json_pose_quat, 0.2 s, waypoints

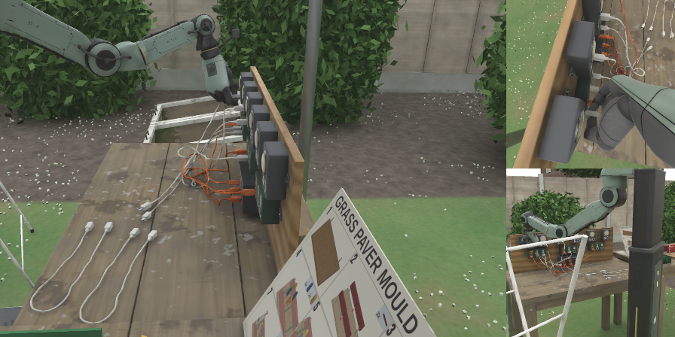R 848 -108 217, 66 10 -74, -56 -59 -58, 1, tips 19 42 128, 24 69 133, 8 54 76, -14 52 67. Base. Camera -85 -1376 613, 58 72 -38, 79 -62 3
{"arm": {"position": [0.848, -0.108, 0.217], "rotation": [0.202, -0.842, 0.403, -0.298], "gripper": 0.001, "thumb": [0.019, 0.042, 0.128], "index": [0.024, 0.069, 0.133], "middle": [0.008, 0.054, 0.076], "ring": [-0.014, 0.052, 0.067]}, "base": [0.000, 0.000, 0.000]}

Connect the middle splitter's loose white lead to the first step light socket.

{"arm": {"position": [0.856, -0.112, 0.218], "rotation": [0.202, -0.842, 0.399, -0.303], "gripper": 0.000, "thumb": [0.026, 0.068, 0.113], "index": [0.030, 0.042, 0.113], "middle": [0.008, 0.055, 0.075]}}
